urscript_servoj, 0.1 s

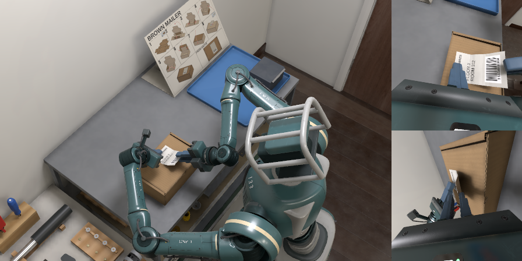R joints 100 19 -104 134 -143 98 29, 420 -26 133, 84 7 -54, -55 7 -83, 14. L joints 76 25 -73 79 -71 67 -52, 516 -23 96, -8 -70 -70, -99 13 -2, 0. Torso joints 296. Base. Camera -81 859 1666, 27 -53 -80, -88 -47 2
servoj([1.7499, 0.3391, -1.8140, 2.3445, -2.5027, 1.7059, 0.5070]) # right
rq_move(222) # right
servoj([1.3229, 0.4380, -1.2741, 1.3820, -1.2446, 1.1666, -0.9009]) # left
rq_move(255) # left
set_torso([0.296])
set_base([0.000, 0.000, 0.0000])

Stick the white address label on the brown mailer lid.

servoj([1.7997, 0.3902, -1.8058, 2.3926, -2.3990, 1.6681, 0.4934]) # right
servoj([1.3182, 0.4327, -1.2809, 1.3810, -1.2506, 1.1633, -0.8988]) # left
set_base([0.000, 0.000, -0.0004])
